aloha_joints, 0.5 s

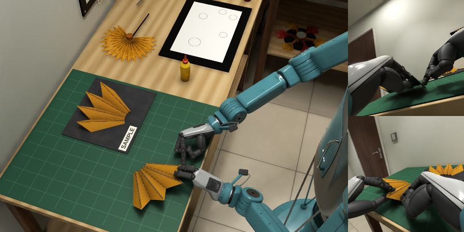R joints 39 14 -63 71 39 -7 53, 525 82 25, 3 82 -57, 97 11 21, 0, tips 21 44 80, 17 47 124, 6 43 74. L joints 16 23 -55 83 84 54 -37, 521 129 39, 87 -22 -44, -49 -27 -83, 0, tips 14 -39 124, 24 -50 125, 4 -52 125. Torso joints 298. Base. Camera 316 756 1196, 20 -57 -80, -95 -32 -1
[0.276, 0.408, -0.953, 1.453, 1.473, 0.946, -0.653, 0.00, 0.014, -0.039, 0.124, 0.024, -0.050, 0.125, 0.004, -0.052, 0.125, 0.680, 0.242, -1.096, 1.238, 0.681, -0.118, 0.918, 0.00, 0.021, 0.044, 0.080, 0.017, 0.047, 0.124, 0.006, 0.043, 0.074, 0.298, 0.000, 0.000, 0.000]

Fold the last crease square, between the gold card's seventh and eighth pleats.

[0.280, 0.343, -0.964, 1.373, 1.464, 1.046, -0.466, 0.00, 0.020, -0.064, 0.113, 0.021, -0.040, 0.121, 0.005, -0.041, 0.119, 0.661, 0.195, -1.074, 1.208, 0.652, -0.122, 0.904, 0.00, 0.021, 0.044, 0.080, 0.017, 0.048, 0.125, 0.006, 0.043, 0.074, 0.298, 0.000, 0.000, 0.000]
